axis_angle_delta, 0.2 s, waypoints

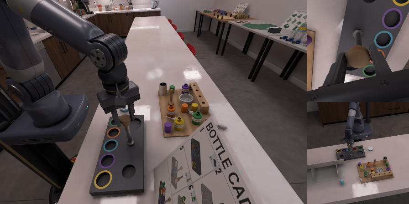R 437 -167 177, 0 0 -100, -85 -53 0, 41. Base. Camera 527 -490 508, 2 77 -63, 100 -6 -4

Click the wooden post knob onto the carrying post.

position: 0.0 0.0 0.2; rotation: 0.50 0.84 0.21 0.2; gripper: 4.8
base: 0.0 0.0 0.0
